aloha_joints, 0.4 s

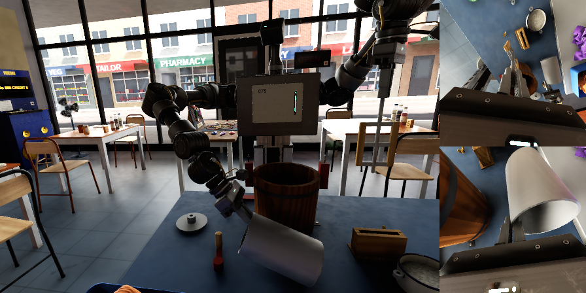R joints 95 29 -125 88 -18 20 -104, 598 -98 107, 8 65 -76, 99 -13 -1, 5. L joints 148 24 -128 100 -74 48 -154, 485 246 442, 0 0 -100, 77 -64 0, 9. Torso joints 698. Base. Camera 1150 -84 482, -95 -17 -26, -16 99 -5
[2.575, 0.427, -2.229, 1.753, -1.284, 0.845, -2.692, 0.08, 1.656, 0.499, -2.179, 1.531, -0.321, 0.341, -1.814, 0.05, 0.698, 0.000, 0.000, 0.000]

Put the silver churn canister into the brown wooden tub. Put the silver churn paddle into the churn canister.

[2.586, 0.420, -2.235, 1.742, -1.288, 0.858, -2.703, 0.00, 1.805, 0.356, -2.229, 1.397, -0.578, 0.525, -1.946, 0.00, 0.694, 0.000, 0.000, 0.000]
